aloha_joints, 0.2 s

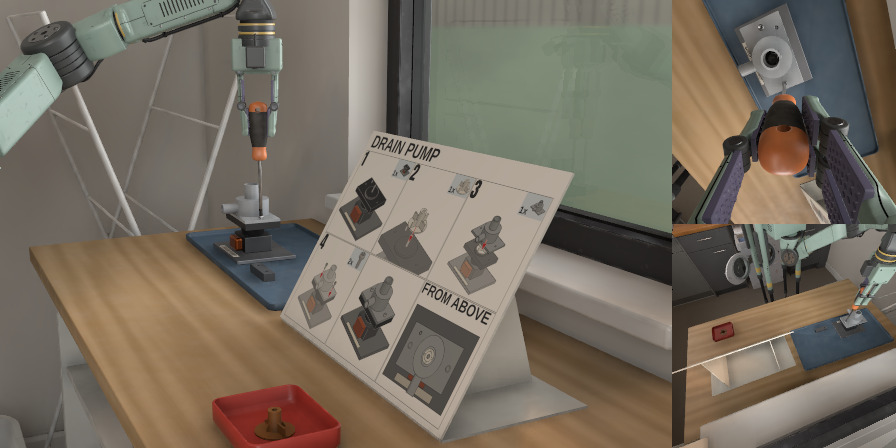R joints -44 118 76 77 65 108 -95, 754 -3 246, 1 1 -100, 82 -58 0, 31. Torso joints 620. Base. Camera -21 -1272 403, 58 78 -22, 80 -60 0
[-0.760, 2.054, 1.322, 1.342, 1.142, 1.892, -1.666, 0.25, 0.620, 0.000, 0.000, 0.000]

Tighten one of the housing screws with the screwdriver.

[-0.749, 2.018, 1.282, 1.338, 1.182, 1.921, -1.155, 0.00, 0.618, 0.000, 0.000, 0.000]
